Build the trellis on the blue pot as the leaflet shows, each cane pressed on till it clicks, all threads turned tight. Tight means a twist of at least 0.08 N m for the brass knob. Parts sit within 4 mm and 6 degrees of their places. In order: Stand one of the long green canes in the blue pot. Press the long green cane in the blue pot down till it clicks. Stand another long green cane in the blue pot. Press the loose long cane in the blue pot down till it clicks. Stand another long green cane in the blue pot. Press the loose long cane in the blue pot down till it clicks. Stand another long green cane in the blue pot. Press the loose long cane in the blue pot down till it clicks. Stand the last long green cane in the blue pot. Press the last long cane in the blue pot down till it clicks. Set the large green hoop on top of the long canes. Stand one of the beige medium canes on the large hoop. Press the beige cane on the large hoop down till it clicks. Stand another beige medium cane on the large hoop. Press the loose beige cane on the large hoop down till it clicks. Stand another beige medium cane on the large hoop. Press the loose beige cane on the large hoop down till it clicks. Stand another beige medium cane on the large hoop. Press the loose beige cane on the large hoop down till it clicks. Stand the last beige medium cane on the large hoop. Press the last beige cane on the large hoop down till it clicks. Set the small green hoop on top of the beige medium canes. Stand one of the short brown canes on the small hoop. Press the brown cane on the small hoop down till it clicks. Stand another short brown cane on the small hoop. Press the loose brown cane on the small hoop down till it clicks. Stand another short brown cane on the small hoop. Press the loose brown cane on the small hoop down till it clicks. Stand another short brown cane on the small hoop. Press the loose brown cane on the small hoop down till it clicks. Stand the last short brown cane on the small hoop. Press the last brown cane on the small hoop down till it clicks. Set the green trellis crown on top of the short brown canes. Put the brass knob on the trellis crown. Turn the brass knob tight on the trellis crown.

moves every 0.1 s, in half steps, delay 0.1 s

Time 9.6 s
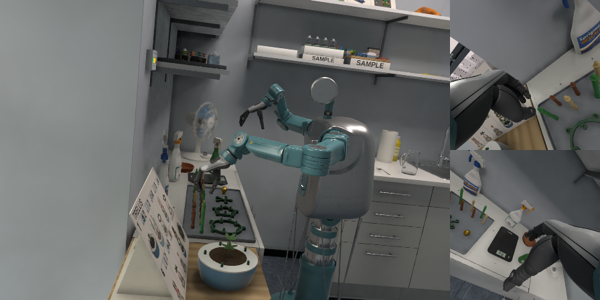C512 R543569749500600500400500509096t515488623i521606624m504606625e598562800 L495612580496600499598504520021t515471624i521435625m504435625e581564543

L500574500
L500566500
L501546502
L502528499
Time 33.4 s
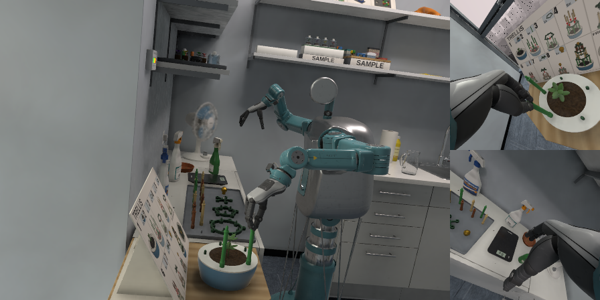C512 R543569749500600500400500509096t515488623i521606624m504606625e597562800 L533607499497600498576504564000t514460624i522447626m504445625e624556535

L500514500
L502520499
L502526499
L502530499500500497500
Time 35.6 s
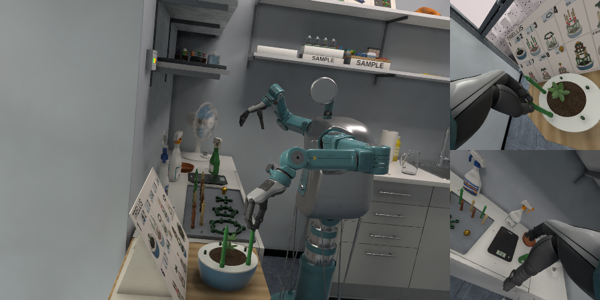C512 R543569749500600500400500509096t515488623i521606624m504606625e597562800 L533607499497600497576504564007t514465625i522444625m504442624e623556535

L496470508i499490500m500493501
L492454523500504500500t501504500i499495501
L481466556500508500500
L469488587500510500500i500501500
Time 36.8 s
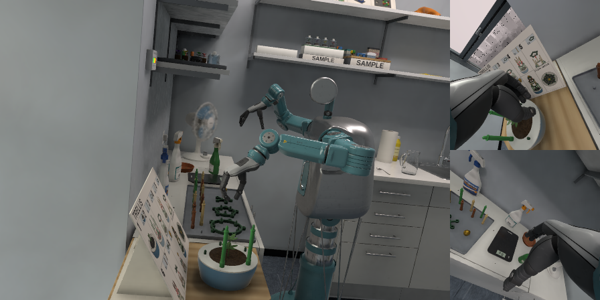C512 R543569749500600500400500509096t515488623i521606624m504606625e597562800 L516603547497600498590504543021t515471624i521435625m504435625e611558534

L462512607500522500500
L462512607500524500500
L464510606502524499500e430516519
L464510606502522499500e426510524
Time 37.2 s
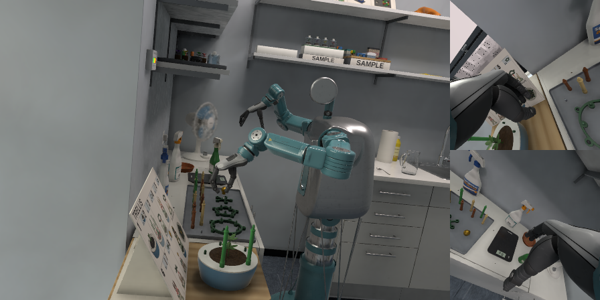C512 R543569749500600500400500509096t515488623i521606624m504606625e597562800 L508606570496600498596504527021t515471624i521435625m504435625e597562537

L461508606501522502500e424510531
L461510606500522500500e426518534
L464510606500522500500
L464512606500522500500
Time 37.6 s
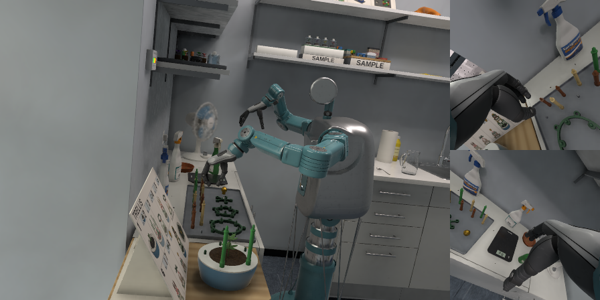C512 R543569749500600500400500509096t515488623i521606624m504606625e597563800 L500607593497600499599503511021t515471624i521435625m504435625e580565543

L462510607501520502500
L462510607501520502500
L464510606500518500500
L464510606500516500500e438506571
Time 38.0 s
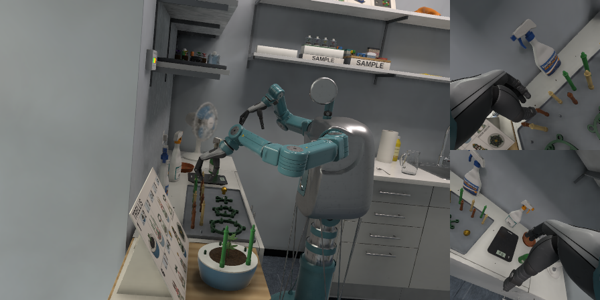C512 R543569749500600500400500509096t515488623i521606624m504606625e597563800 L491610618497600500600503494021t515471624i521435625m504435625e561570558

L464510603501514502500
L467508596501512502500
L474508579501510502500
L481506559
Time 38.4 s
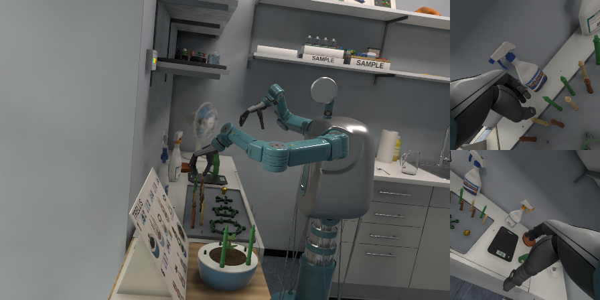C512 R543569750500600500400500509096t515488623i521606624m504606625e598562800 L484612638496600500599504485021t515471624i521435625m504435625e550571573

L490504530500502500500
L495500511500502500500
hold
hold
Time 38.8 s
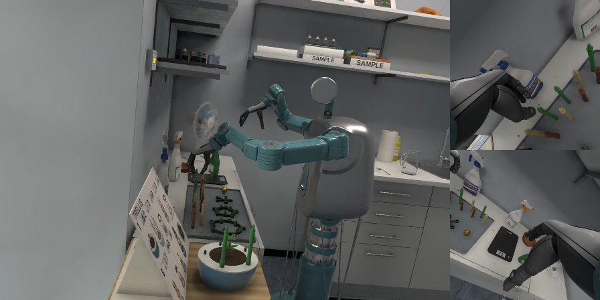C512 R543569749500600500400500509096t515488623i521606624m504606625e597562800 L482612642496600500599504484021t515471624i521435625m504435625e549572577

hold
L500532497
L498564497
L498576497e506530501
L500566500e504524502
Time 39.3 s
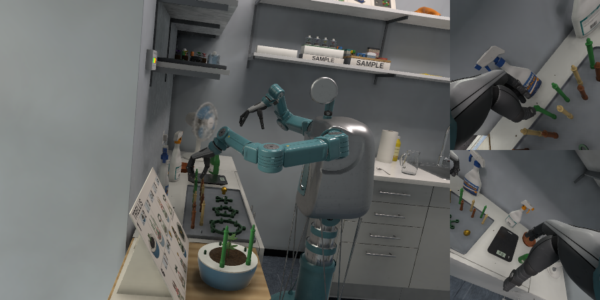C512 R543569749500600500400500509096t515488623i521606624m504606625e598562800 L482621642496600500599504484021t515471624i521435625m504435625e550576577

L501546502
L500528500
L499512498
hold
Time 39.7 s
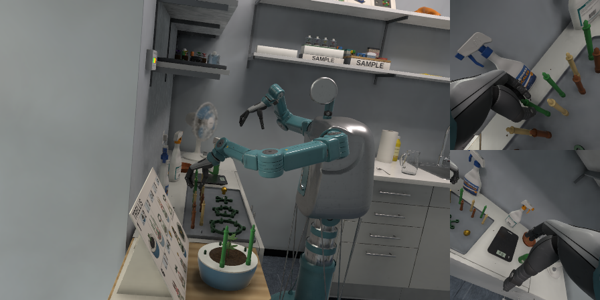C512 R543569749500600500400500509096t515488623i521606624m504606625e597562800 L482629642496600500599504484021t515471624i521435625m504435625e550579577

hold
hold
Lt500497501i501503500m499504499
hold
Lt500496500i500503500m500504499
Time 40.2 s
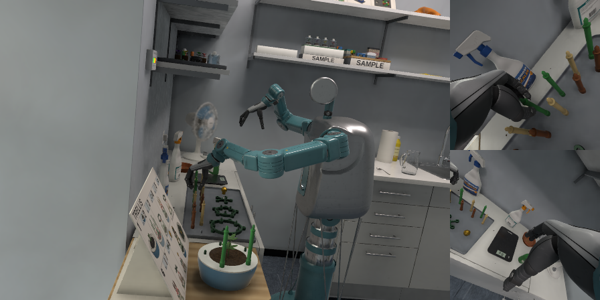C512 R543569749500600500400500509096t515488623i521606624m504606625e597562800 L482630642496600500599504484017t515469625i522437626m504438625e550579577

Lt500494500i500503500m500504500
Lt500493500i500504500m500504500
Lt501494499i500504499m500504499
Lt501496499i499505499m501505498
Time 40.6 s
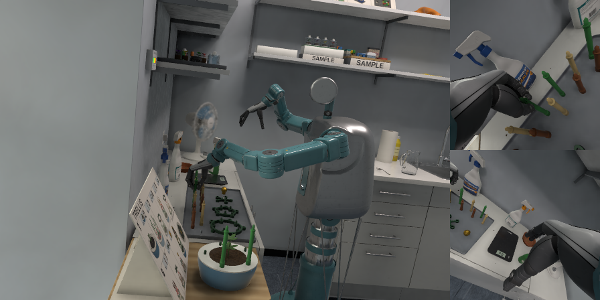C512 R543569749500600500400500509096t515488623i521606624m504606625e597562800 L482630642496600500599504484007t515463625i522441626m504443624e550579577

Lt500496499i499506498m501505498
Lt500493498m500505498
Lt500491498i499506498m500505499
Lt500490497m500505498
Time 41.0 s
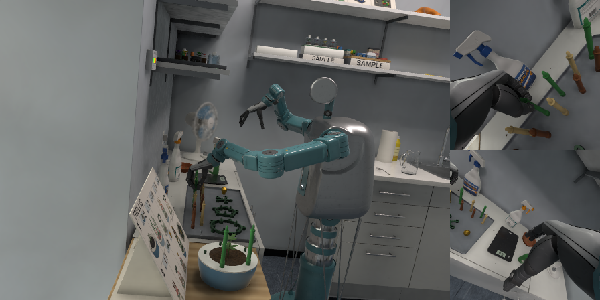C512 R543569749500600500400500509096t515488623i521606624m504606625e597562800 L482630642496600500599504484004t515463625i521443625m504446623e550579577

Lt500490497
Lt499490497i500506498m501506497
L500486500
L502458499
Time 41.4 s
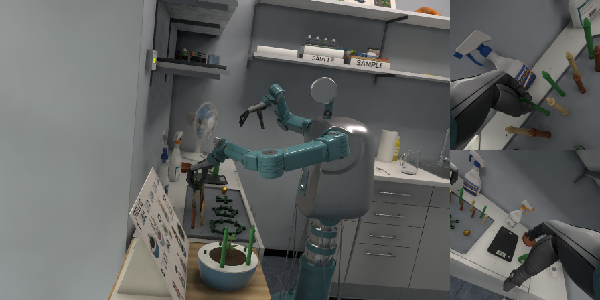C512 R543569749500600500400500509096t515488623i521606624m504606625e597563800 L482629642496600500599504484003t515463625i521443625m505447623e550579577

L509446479500496500500
L523454443502492499500
L535470412502488499500
L540480399500486500500t498496498e553480419
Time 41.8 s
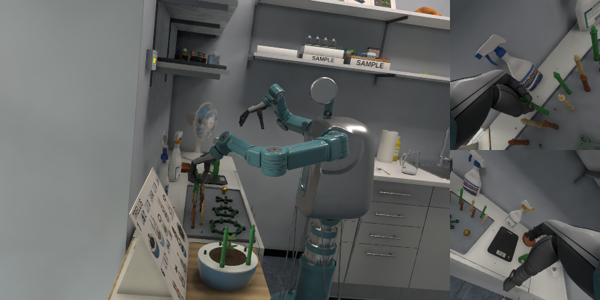C512 R543569749500600500400500509096t515488623i521606624m504606625e597562800 L486619631496600501599504489003t515463625i522443625m505447623e555575568

L542486398499484498500t498494498
L542486398500482497500t498492497i499506498
L542486398502480499500t499488496
L542486398502478499500i499506498
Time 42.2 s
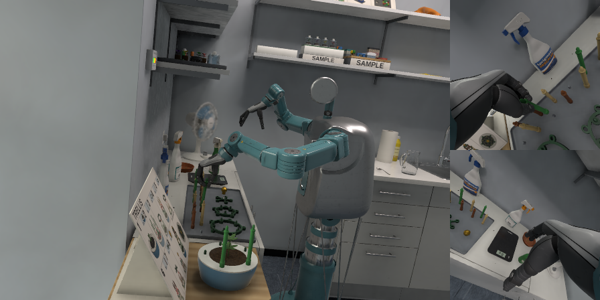C512 R543569749500600500400500509096t515488623i521606624m504606625e598562800 L495616610496600501600503502003t515464625i521444625m505448623e568571552

L540486399499478498500t498489497m500504498
L540486399499478498500
L542488398502478499500
L542488398502476499500
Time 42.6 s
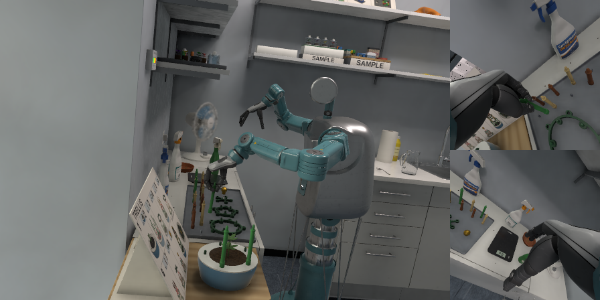C512 R543569750500600500400500509096t515488623i521606624m504606625e598562800 L503613591497600501599503516003t514464625i521444625m505448623e579568544

L540486399500476500500
L540486399499476498500
L542486398500478497500
L542486398502478499500
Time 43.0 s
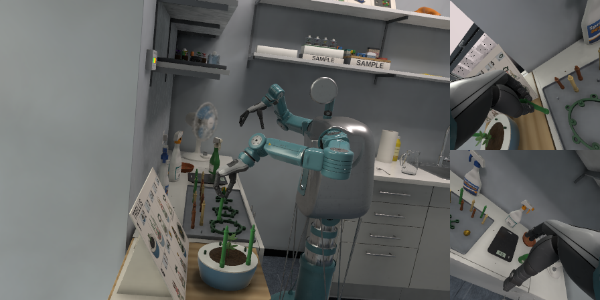C512 R543569749500600500400500509096t515488623i521606624m504606625e598562800 L513610566497600501594502535003t514464625i521444625m505448623e600562536

L540486396500478500500
L540486396499478498500
L540486399499480498500e564486496
L542486398500482500500e557488500
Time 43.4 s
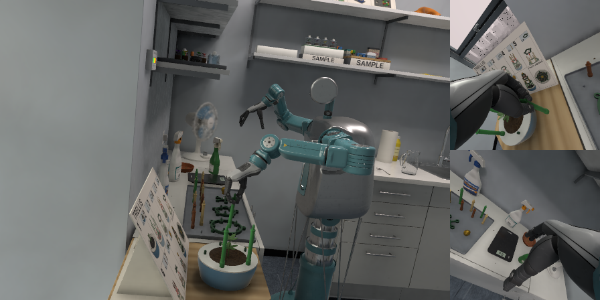C512 R543569749500600500400500509096t515488623i521606624m504606625e598562800 L522607544498600501587502549003t514464625i521444625m505448623e615557534

L540486399500484500500e556490501
L541488403500486497500
L533498419500490500500
L522514442500492500500
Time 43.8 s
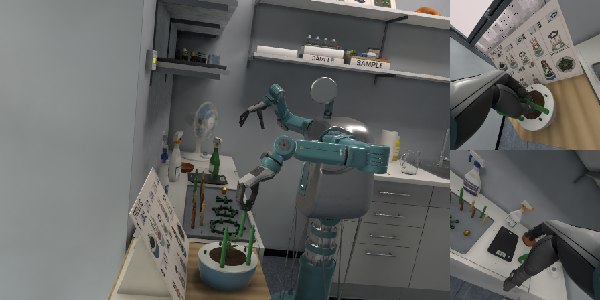C512 R543569749500600500400500509096t515488623i521606624m504606625e598562800 L530605524498600501582501558003t514464625i521444625m505448623e624555535

L514518468
L505510486
hold
hold
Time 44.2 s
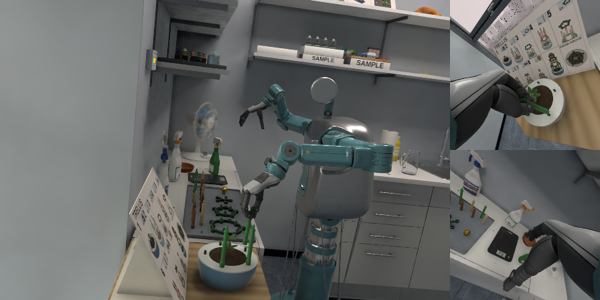C512 R543569749500600500400500509096t515488623i521606624m504606625e598562800 L532608520498600501580501559003t514464625i521444625m505448623e626554535

L498508501496502495500
L498514501496502491500
L498516501
L500516500
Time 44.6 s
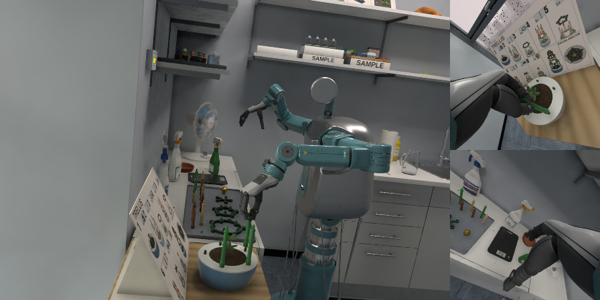C512 R543569749500600500400500509096t515488623i521606624m504606625e598562800 L532610520502600499581499558003t514464625i521444625m505448623e624554535

L502516499
L500516500
L500510500
hold
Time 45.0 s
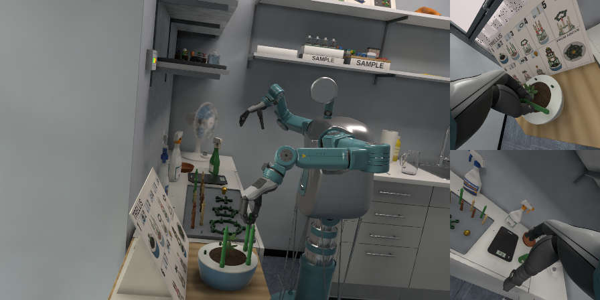C512 R543569749500600500400500509096t515488623i521606624m504606625e598562800 L532613520502600499581499559003t514464625i521444625m505448623e623555535

hold
L500500500t499498499i500503499m500502499
L500498500t500499500i500501500m500501500
L500496500t500501500i500499500m500499500
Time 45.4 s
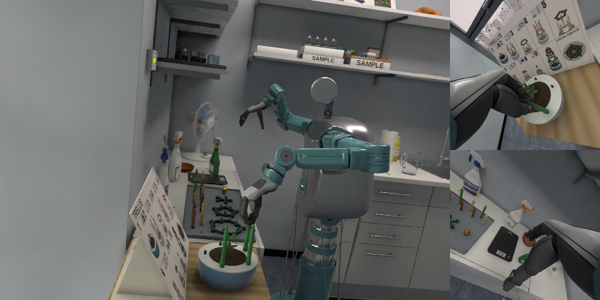C512 R543569749500600500400500509096t515488623i521606624m504606625e598562800 L532613520502600499581499559005t513466625i521444625m505448623e623555535

Lt500501500i500498500m500498500
L500496500t500502500i500497500m500497500
Lt500502500i500497500m500497500
L499496498t501504499i500494500m500493501
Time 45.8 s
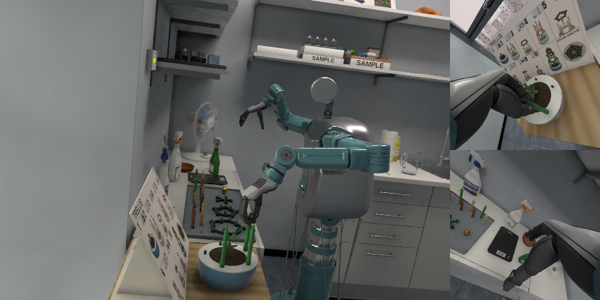C512 R543569749500600500400500509096t515488623i521606624m504606625e598562800 L532612520502600499581499559010t514468625i521441625m505445624e624554535

L499494498t501503499i500496500
L500488500499500506500t501501499m500495501
L503482500497500510500
L503480500498500507500
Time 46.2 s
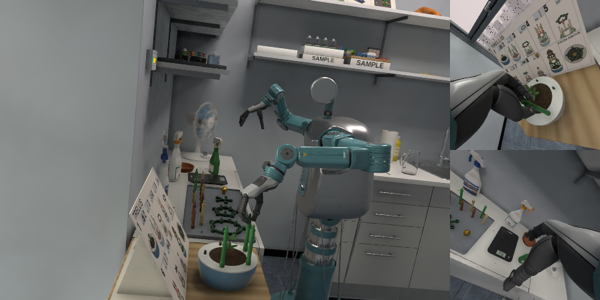C512 R543569749500600500400500509096t515488623i521606624m504606625e598562800 L532610520499600498581502559017t515470624i521437625m505438625e625554535

L500484500
L500492500
L500496500
hold
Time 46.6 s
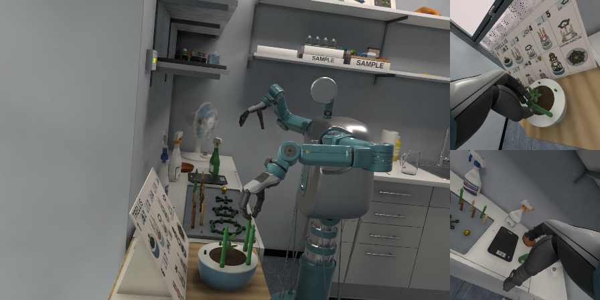C512 R543569749500600500400500509096t515488623i521606624m504606625e598562800 L532607520498600498581503559017t515469624i521437625m505438625e626554535

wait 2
Lt500495500i500503500m500504500
hold
Lt500495500i500503500
Lt500496500i500503500m500504500
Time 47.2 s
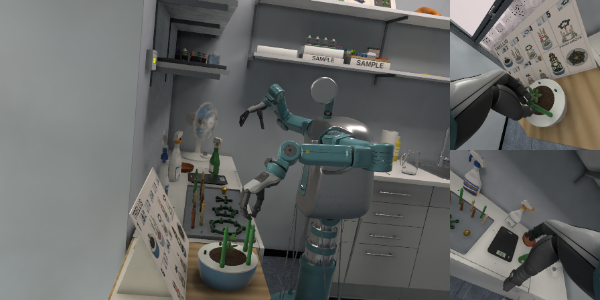C512 R543569749500600500400500509096t515488623i521606624m504606625e598562800 L532607520498600498581503559011t515466624i521440625m505441625e626554535

Lt500496500i500503500
Lt500496500i500504500m500504500
Lt500496500i500504500m500504500
Li500504500m500504500
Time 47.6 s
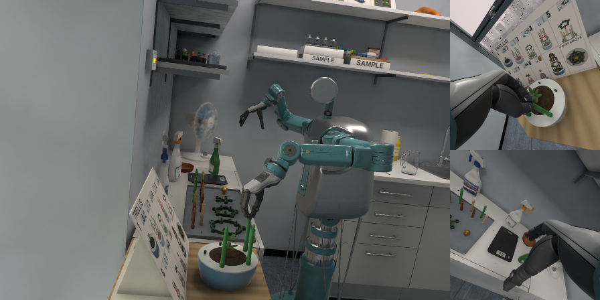C512 R543569749500600500400500509096t515488623i521606624m504606625e598562800 L532607520498600498581503559002t515461625i521443625m505445625e626554535

Lt500499499i499500500m500499500
Lt501495498i499501499m500499499
L500502500
L500504500i500503499m500502500
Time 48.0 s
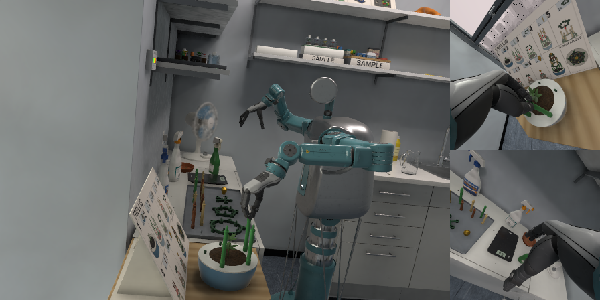C512 R543569749500600500400500509096t515488623i521606624m504606625e598562800 L532607520498600498581503559001t515461624i521444625m504445625e626554535

L500508500
L500514500m500501500
L502520499500500500500t500496499
L503526500
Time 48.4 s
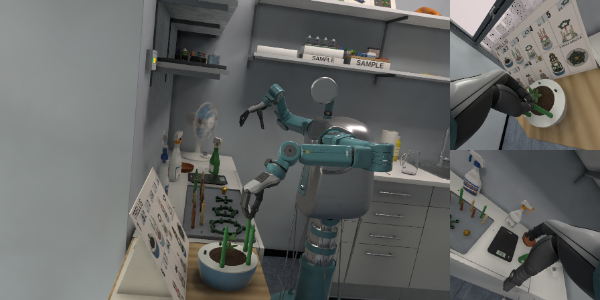C512 R543569750500600500400500509096t515488623i521606624m504606625e598562800 L532608520497600497581504559000t515461624i521445625m504447624e626554535

L503530500
L503532500
L503534500
L503536500
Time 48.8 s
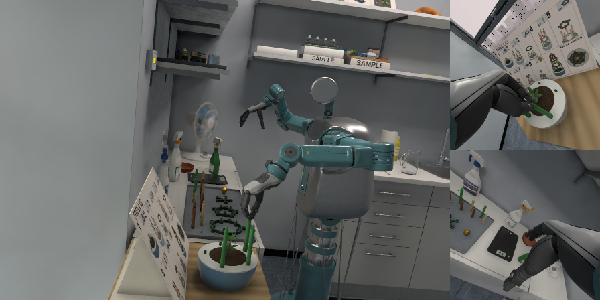C512 R544569750500600500400500509096t515488623i521606624m504606625e598562800 L532608520495600497581506559000t515461624i521446625m504447623e626553535

L502532499
L502522499
L502514499
L499508498
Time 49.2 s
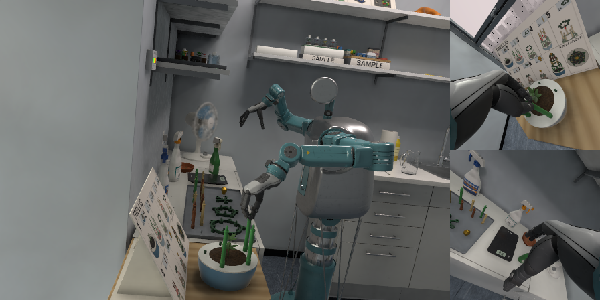C512 R544569750500600500400500509096t515488623i521606624m504606625e598562800 L532608520496600497581505559000t515461624i521446625m504447623e626553535

L499504498
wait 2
L500504500t500496499i500501500m500500501
Lt500499500m500500501
L499502498t500501500i500499500m500499500
Lt500501500m500498500
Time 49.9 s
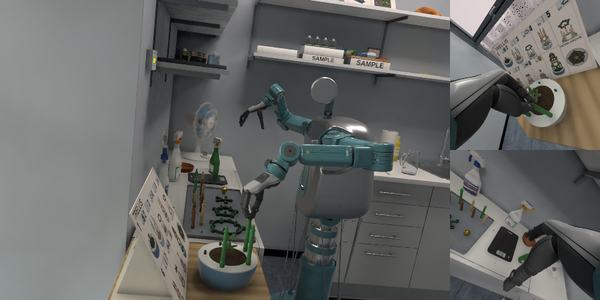C512 R543569749500600500400500509096t515488623i521606624m504606625e598562800 L532608520497600498581504559002t515463625i521445625m504447624e626553535

L499500498t500502500i500498500m500497500
L500498500t500503500i500497500m500496500
L500496500t500507499i500494500m500494500
L498490501t500508499i500493500m500492501
L496472508500502500500t500506500i500494500m500493501e497506500
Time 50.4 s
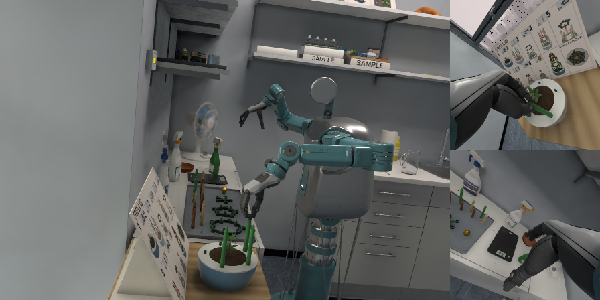C512 R543569749500600500400500509096t515488623i521606624m504606625e598562800 L532607520497600498581504559009t515466625i521442625m504443624e626553535

L494456522t500503500e494506499
L480464554500506500500e483506497
L469486587500510500500e465508496
L463502602500514500500
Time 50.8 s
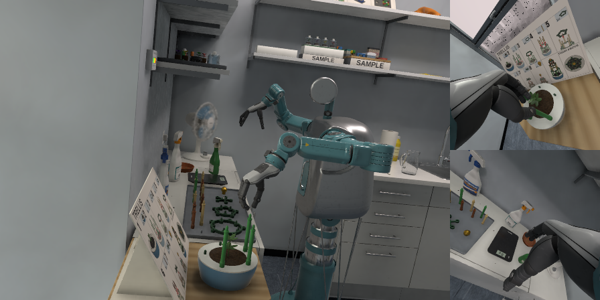C512 R543569749500600500400500509096t515488623i521606624m504606625e597562800 L529600528497600498583504556021t515471624i521436625m504436625e622555535

L462508604500516500500
L462512604500518500500
L461512606500520500500
L461510606500520500500
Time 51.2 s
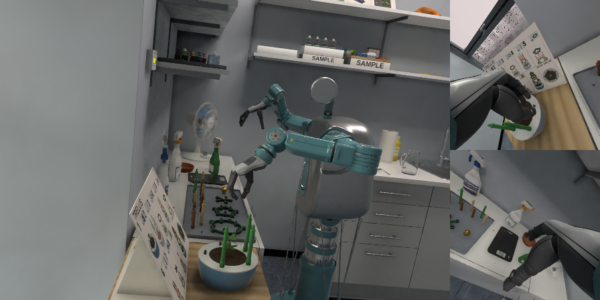C512 R543569749500600500400500509096t515488623i521606624m504606625e598562800 L521602550497600498589504546021t515471624i521436625m504436625e611558534

L462510604500520500500
L464510606502522499500
L464510606502522499500
L462510604500524500500
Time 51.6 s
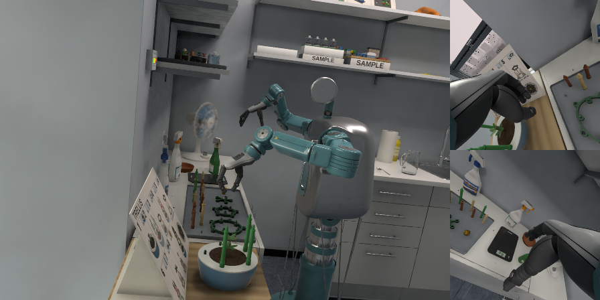C512 R543569749500600500400500509096t515488623i521606624m504606625e597562800 L513604573497600498595503531021t515471624i521436625m504436625e594563537

L462512604500524500500e421518531
L462512604501524502500
L462508604501522502500
L462510604500522500500
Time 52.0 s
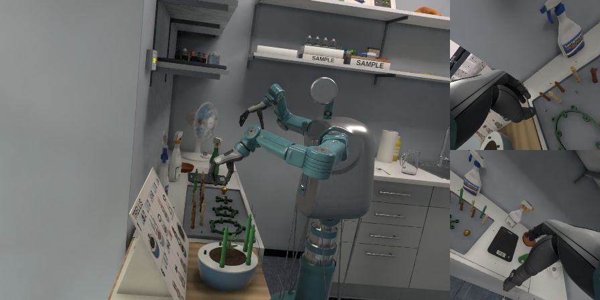C512 R543569749500600500400500509096t515488623i521606624m504606625e597563800 L505606595496600499599504514021t515471624i521436625m504436625e577567545

L462510604500524500500
L462510604501524502500
L462510604501522502500
L462510604500520500500e436508572
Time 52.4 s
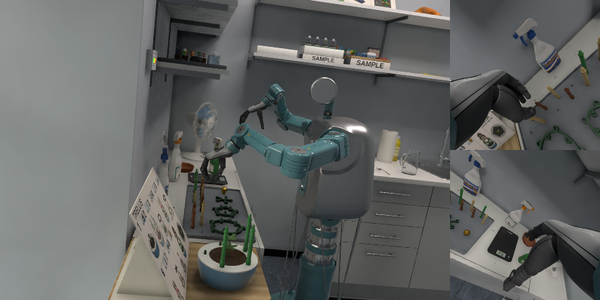C512 R543569749500600500400500509096t515488623i521606624m504606625e597563800 L498608614497600499600503500021t515471624i521436625m504436625e565570554

L461510606500520500500e440504577
L462510604501518502500e446508579
L464512603501516502500e454508579
L464508600501514502500
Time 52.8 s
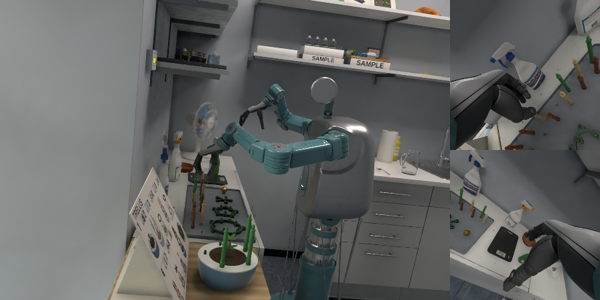C512 R543569749500600500400500509096t515488623i521606624m504606625e597562800 L489610637497600500599503485021t515471624i521436625m504436625e553572570

L465508595501514502500
L472508577500510500500
L480506557500506500500
L490502530
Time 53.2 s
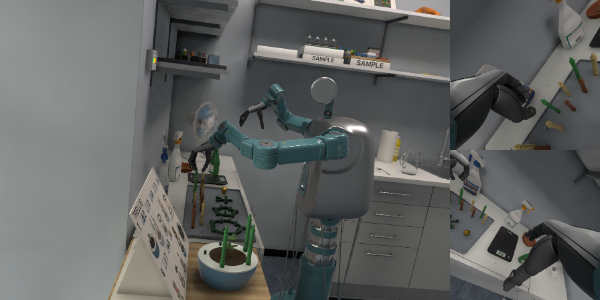C512 R543569750500600500400500509096t515488623i521606624m504606625e597562800 L482612658497600500597503476021t515471624i521436625m504436625e544573590

L497502510
L500500500501500502500
hold
hold
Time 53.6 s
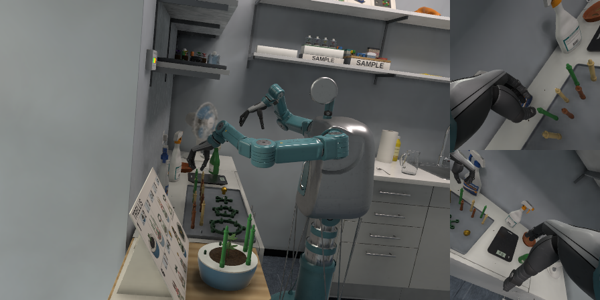C512 R543569749500600500400500509096t515488623i521606624m504606625e598562800 L481612660496600501597504475021t515471624i521436625m504436625e544573591

L500532497
L500562497
L500572497e506530498
L500564500e506524501
